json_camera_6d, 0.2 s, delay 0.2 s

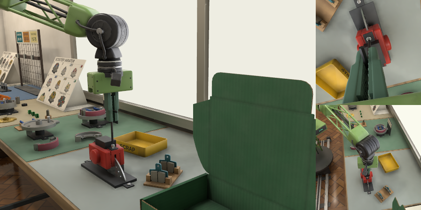R -123 48 885, 2 98 21, -84 13 -53, 4. Base. Camera 395, -2 -98 -21
{"arm": {"position": [-0.123, 0.048, 0.885], "rotation": [0.544, 0.163, -0.823, -0.839, 0.128, -0.529], "gripper": 0.004}, "base": [0.000, 0.000, 0.000]}

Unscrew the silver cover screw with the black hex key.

{"arm": {"position": [-0.126, 0.049, 0.884], "rotation": [-0.085, 0.209, -0.974, -0.996, -0.003, 0.086], "gripper": 0.000}, "base": [0.000, 0.000, 0.000]}
